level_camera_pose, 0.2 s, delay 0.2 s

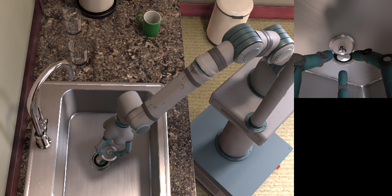R -39 1474 616, -26 95 -19, 11 -17 -98, 47, tips 0 -34 179, 29 17 178, -28 16 178. Camera 2274, 6 86 50, 100 -7 0
R490869404474595481511483402047t500500500i500500500m500500500

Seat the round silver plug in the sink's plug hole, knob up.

R491869405477596484510486401023t500508498i492495497m509495497
